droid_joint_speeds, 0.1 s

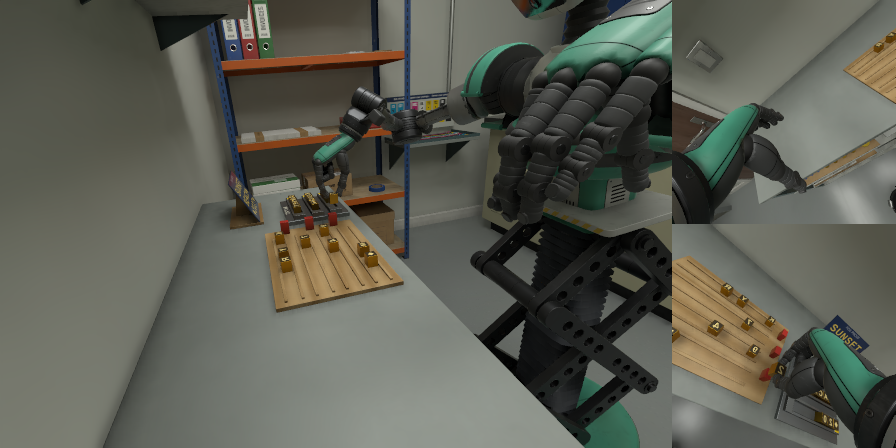R joints 59 56 -48 123 47 -85 51, 502 -181 95, 1 0 -100, 100 5 1, 7, tips 15 31 124, 16 60 125, 6 45 63, -10 42 56, -22 41 51. L joints 79 102 -46 129 91 -75 31, 402 360 235, 0 0 -100, -100 0 0, 96, tips 15 12 123, 21 -106 124, 4 -106 125, -12 -107 122, -28 -104 102. Torso joints 235. Camera 623 563 317, -15 -91 -37, -98 19 -8

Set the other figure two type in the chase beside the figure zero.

[-0.34, 0.80, 0.33, 0.02, 0.47, 0.59, -0.37, 1.00, 0.000, 0.000, 0.000, 0.000, 0.000, 0.000, 0.000, 0.000, 0.000, 0.000, 0.000, 0.000, 0.000, 0.000, 0.000, 0.00, 0.00, 0.00, 0.00, 0.00, 0.00, 0.00, 0.00, 0.000, 0.000, 0.000, 0.000, 0.000, 0.000, 0.000, 0.000, 0.000, 0.000, 0.000, 0.000, 0.000, 0.000, 0.000, -0.001]
